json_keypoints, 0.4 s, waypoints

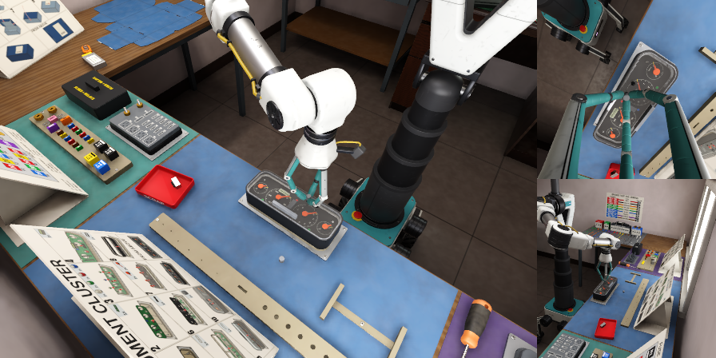R 422 -123 82, 0 0 -100, 100 1 0, 9, tips 0 -12 199, 10 6 199, -8 4 199. Base. Camera 811 62 684, -49 -38 -79, -62 78 0
{"arm": {"points": [421.7, -123.2, 201.7, 407.6, -123.6, 81.7, 436.2, -123.2, 81.7], "thumb": [0.0, -12.0, 199.1], "index": [9.6, 5.8, 198.9], "middle": [-7.8, 4.4, 199.2]}, "base": [0.0, 0.0, 0.000]}

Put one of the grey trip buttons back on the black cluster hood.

{"arm": {"points": [421.8, -123.4, 197.5, 411.9, -123.7, 77.5, 431.9, -123.5, 77.5], "thumb": [0.0, -7.1, 197.7], "index": [2.8, 1.7, 196.4], "middle": [-1.0, 0.8, 197.1]}}
